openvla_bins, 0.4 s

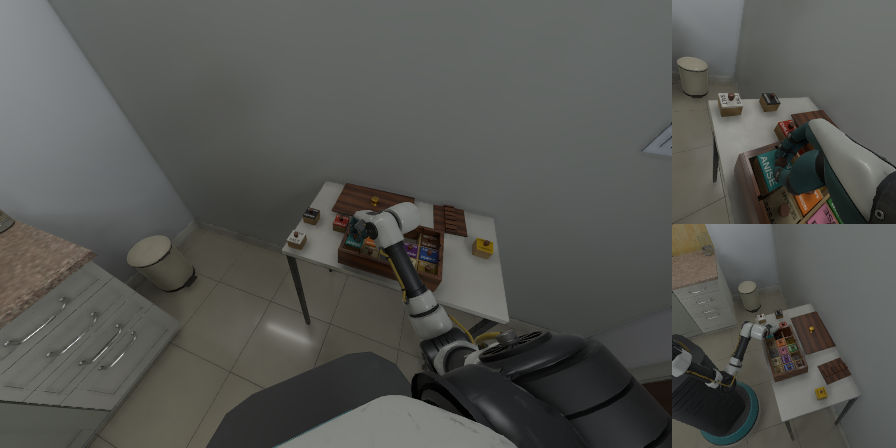R 68 42 752, -22 67 71, -38 -73 57, 9, tips 15 34 124, 23 58 125, 6 59 125, -10 43 56, -22 42 51. Base. Camera 699, 0 -68 -74

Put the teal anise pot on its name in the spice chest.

124 133 130 126 127 124 0 128 128 128 128 128 128 128 128 128 128 128 128 128 128 128 128 128 128
